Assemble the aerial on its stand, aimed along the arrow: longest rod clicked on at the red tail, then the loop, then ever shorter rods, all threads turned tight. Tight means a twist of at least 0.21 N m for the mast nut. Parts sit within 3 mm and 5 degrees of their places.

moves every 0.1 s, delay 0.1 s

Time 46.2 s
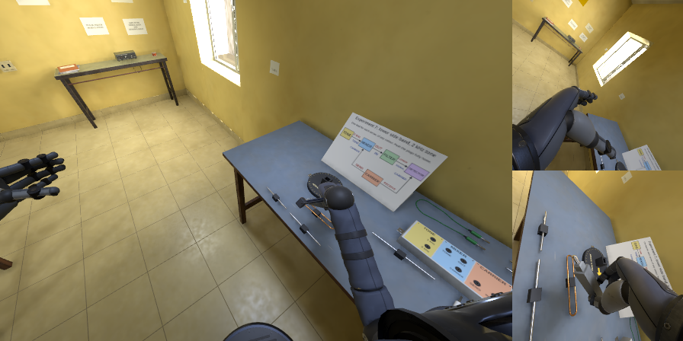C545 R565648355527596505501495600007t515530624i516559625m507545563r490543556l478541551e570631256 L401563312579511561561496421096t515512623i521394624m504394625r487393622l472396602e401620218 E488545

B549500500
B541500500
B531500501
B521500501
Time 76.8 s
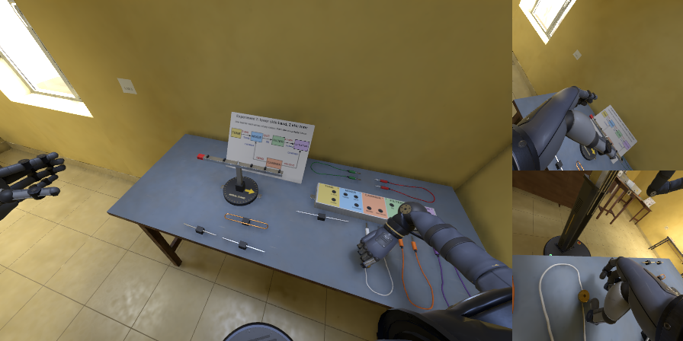C545 R600674312499600498417498445026t516518606i516575608m506543574r490540566l478539559e622597258 L401563312579511561561496421096t515512623i521394624m504394625r487393622l472396602e401621218 E488545

R501503499
hold
R500500500
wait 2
R501510501
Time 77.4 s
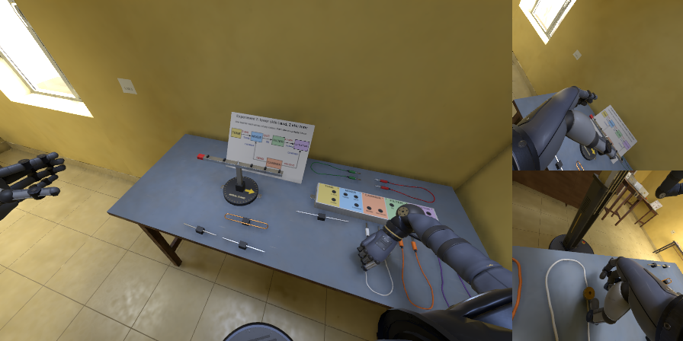C545 R601676312500600500419500441026t516518606i516575608m506543574r490540566l478539559e621598259 L401563312579511561561496421096t515512623i521394624m504394625r487393622l472396602e401621218 E488545

R502520503500499500500
R501522503
R500520501
R500512500
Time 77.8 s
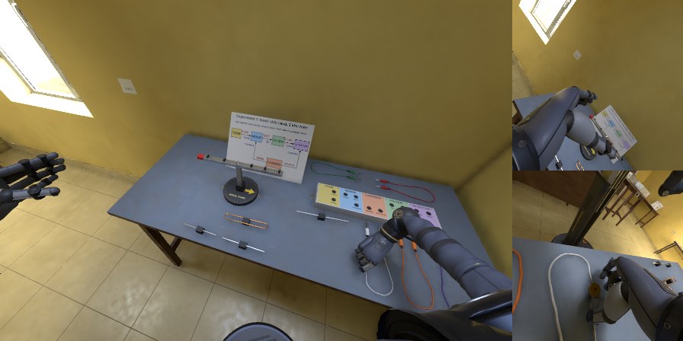C545 R602683313499600500420500440026t516518606i516575608m506543574r490540566l478539559e618601261 L401563312579511561561496421096t515512623i521394624m504394625r487393622l472396602e401621218 E488545

R500504500
hold
Rt501504500i501496500
Rt501505500i501495500
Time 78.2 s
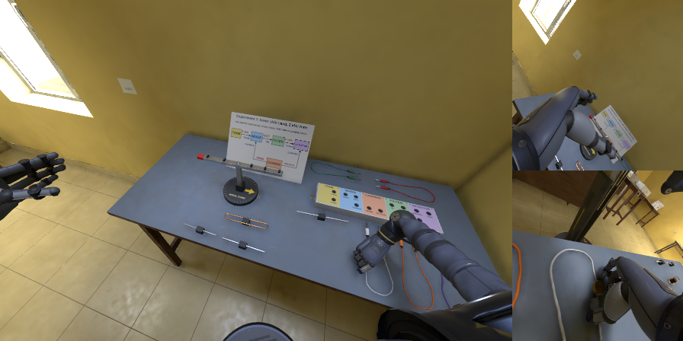C545 R602686313500600500420500440026t516518606i516575608m506543574r490540566l478539559e616603262 L401563312579511561561496421096t515512623i521394624m504394625r487393622l472396602e401621218 E488545

Ri501495500
Ri500495500
Ri500495500
Ri500495500
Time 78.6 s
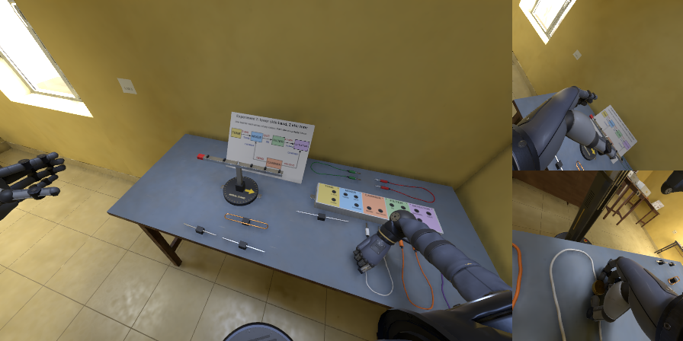C545 R602686313500600500420500440018t517523606i517570608m506543574r490540566l478539559e616603262 L401563312579511561561496421096t515512623i521394624m504394625r487393622l472396602e401621218 E488545

Rt500503500i500495500
Rt501504500i501495500
Rt501504500i501495500
Rt500500499i500499499
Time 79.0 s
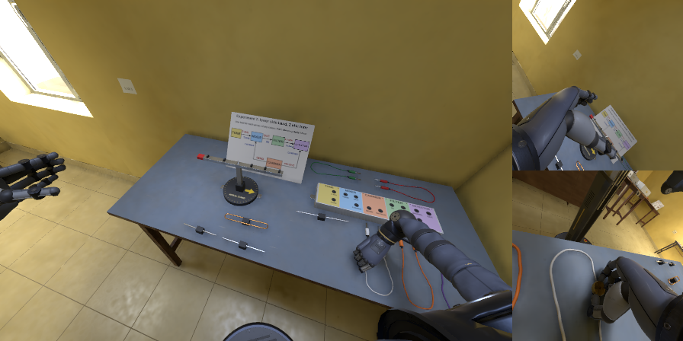C545 R602686313500600500420500440013t517525607i518564608m506543574r490540566l478539559e616603262 L401563312579511561561496421096t515512623i521394624m504394625r487393622l472396602e401621218 E488545

Rt500503499i501497498m500500498r500500498l501500499
Rt500505498i501495497m500500497r500500497l501500497
Rt500506498m500500497
Rt500506498i501493497m500500497r500500497
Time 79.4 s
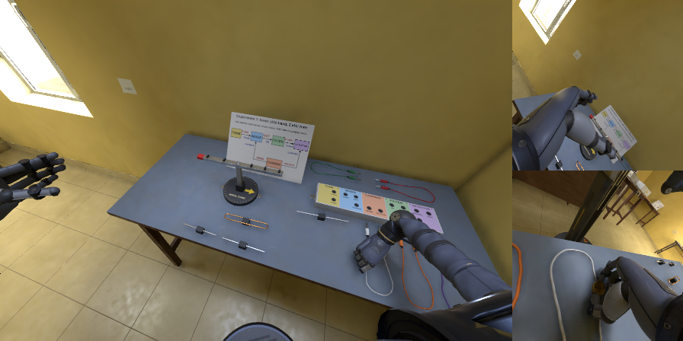C545 R602686313500600500420500440012t517527606i518564608m506543572r490540564l479539557e616603262 L401563312579511561561496421096t515512623i521394624m504394625r487393622l472396602e401621218 E488545

Ri501492497m500500497r500500497l501501497
Rm500500497
Rm500500497r500500497
R500498500m500500497r500500497l500500498
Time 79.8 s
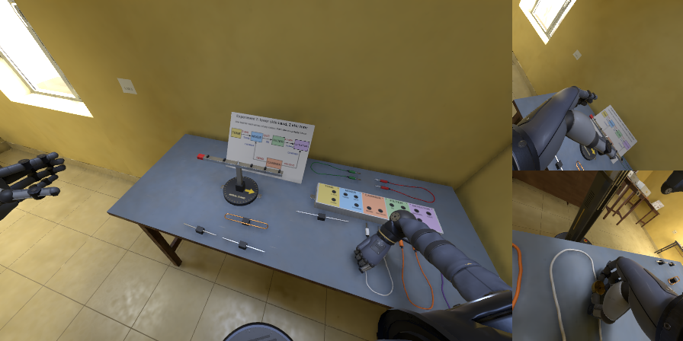C545 R602686313500600500420500440011t517527607i518564608m506543569r490540561l479540555e616603262 L401563312579511561561496421096t515512623i521394624m504394625r487393622l472396602e401621218 E488545

R499487500
R496475500501501500500m500500497r500501497l500500498
R486466502502501500500
R476461503502500501500
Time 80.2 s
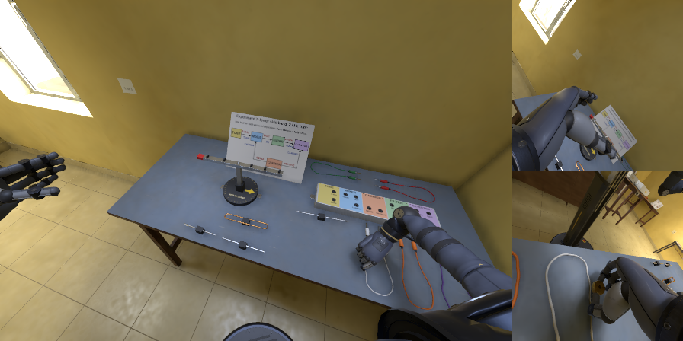C545 R599677313500600502419501441011t517527607i518564608m506543565r491540557l479540552e620599259 L401563312579511561561496421096t515512623i521394624m504394625r487393622l472396602e401621218 E488545

R471461505501499501500m500501498r499501499l500501499
R470462507
R469462509500498501500
R470463509500497500500m500501499r500502499l500501499
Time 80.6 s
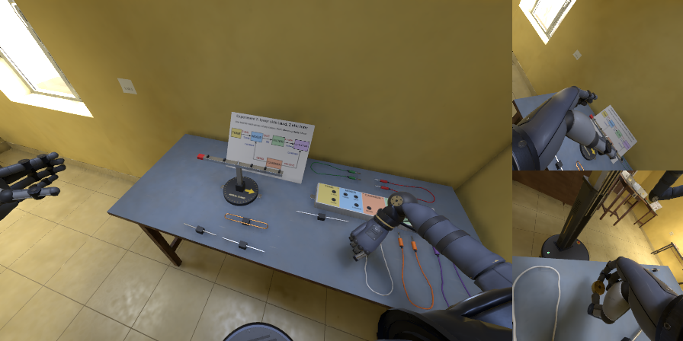C545 R586659316499600503420501439012t517527607i518564608m506544563r490541557l479541551e623595260 L401563312579511561561496421096t515512623i521394624m504394625r487393622l472396602e401621218 E488545

R471466509499497500500
R473469510498497500500
R478475509498497500500
R483482507498497499500e496498518
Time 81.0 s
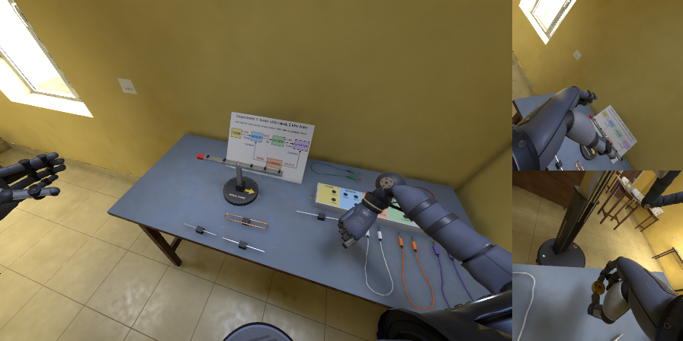C545 R575647320500600502423501436012t517527607i518564608m506545562r490543556l478542551e622595265 L401563312579511561561496421096t515512623i521394624m504394625r487393622l472396602e401621218 E488545

R491491503e499496511
R498497501e501498503
Re501499500
hold
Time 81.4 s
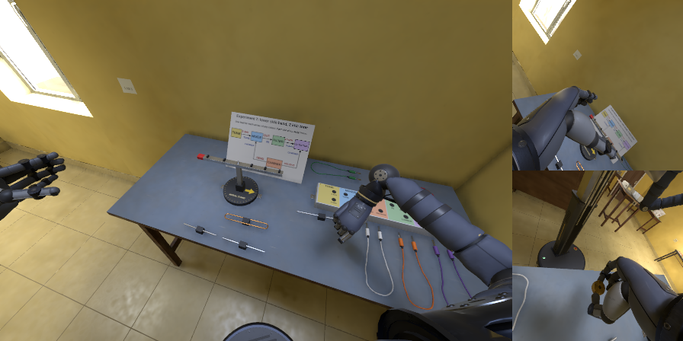C545 R572643321501600500424500435012t517527607i518564608m506545562r490543556l478542551e621594270 L401563312579511561561496421096t515512623i521394624m504394625r487393622l472396602e401620218 E488545

R500500500 B500500501
B503500508
B507500522
B511500538
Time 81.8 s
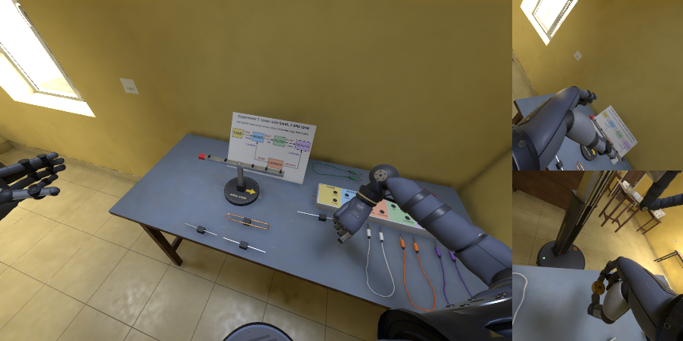C545 R572643321500600500424500435012t517527607i518564608m506545562r490543556l478542551e621594269 L401563312579511561561496421096t515512623i521394624m504394625r487393622l472396602e401621219 E488545

R498500502 L497501501 B515501551
B519501561
R498500501 B521501567
B521501569
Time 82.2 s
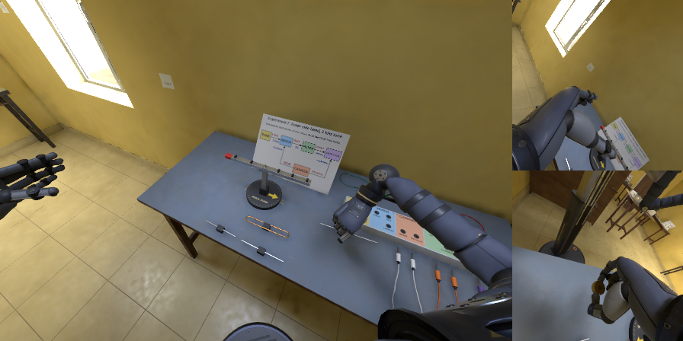C545 R571643321500600500424500435012t517527607i518564608m506545562r490543556l478542551e621594270 L401563312579511561561496421096t515512623i521394624m504394625r487393622l472396602e401620218 E488545

R499499500500499500500 B521501568
B519501563
R500499499500500500500 B517501555
B513501544
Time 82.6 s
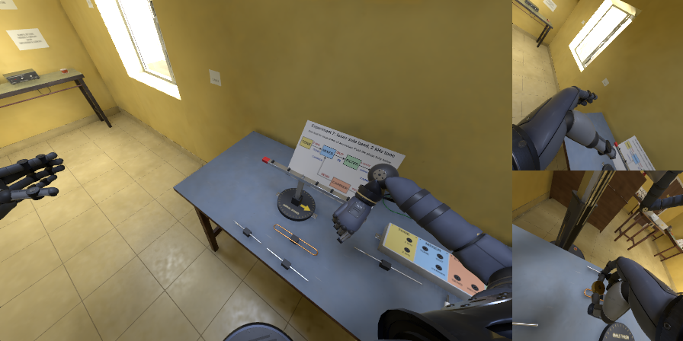C545 R571643321500600500425500434012t517527607i518564608m506545562r490543556l478542551e622594267 L401563312579511561561496421096t515512623i521394624m504394625r487393622l472396602e401620219 E488545

B509501530
B504500514
R503500498 L503499499 B501500508
B500500516
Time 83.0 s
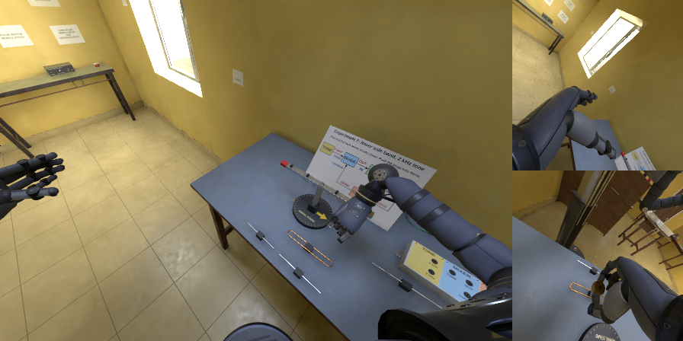C545 R572643321501600500425500434012t517527607i518564608m506545562r490543556l478542551e621594270 L401563312579511561561496421096t515512623i521394624m504394625r487393622l472396602e402620218 E488545

L501499499 B500500527
R498499501 B500500526
hold
hold
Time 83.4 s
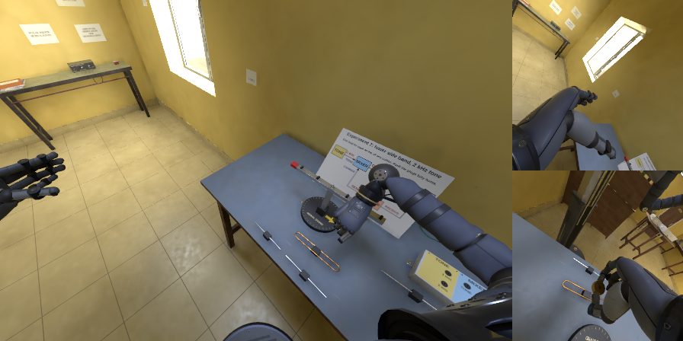C545 R572643321500600500425500434012t517527607i518564608m506545562r490543556l478542551e621594270 L401563312579511561562496421096t515512623i521394624m504394625r487393622l472396602e401620218 E488545

R502500499
hold
hold
hold
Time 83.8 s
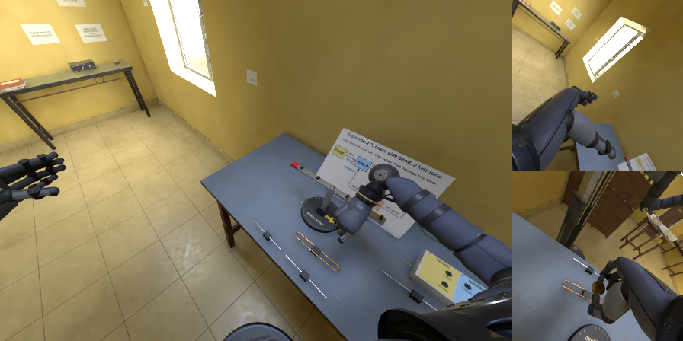C545 R571643321500600500425500434012t517527607i518564608m506545562r490543556l478542551e620594270 L401563312579511561561496421096t515512623i521394624m504394625r487393622l472396602e400620218 E488545

R499499502
R500496514500502499500
R501493528500505499500e493498521
R502489540500508499500e491495529
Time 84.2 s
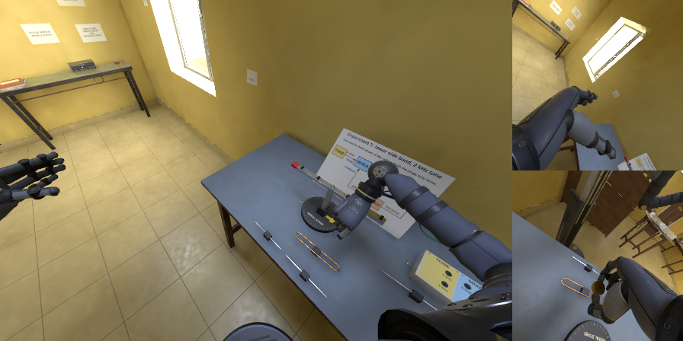C545 R572641327501600500422501437012t517527607i518564608m506545562r490543556l478542551e619594275 L401563312579511561561496421096t515512623i521394624m504394625r487393622l472396602e401620218 E488545

R502484547501509498500e486496533
R499480549501510499500e486492535
R499478547500511500500e485490534
R500481546500512501500
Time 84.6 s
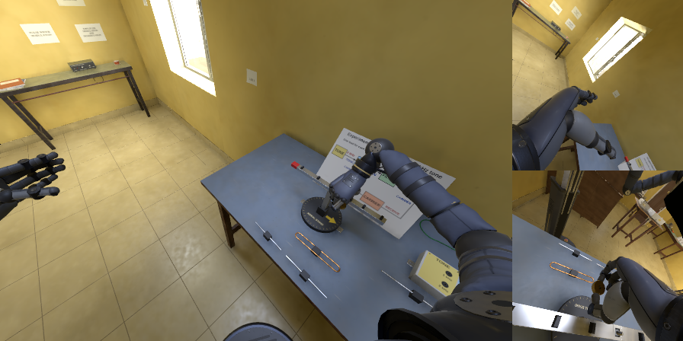C545 R572634346503600500415502448012t517527607i518564608m506545562r490543556l478542551e614591286 L401563312579511561562496421096t515512623i521394624m504394625r487393622l472396602e401620218 E488545

R501486544501511501500
R501494535501507501500
R501500525501504501500
R501502514501503500500
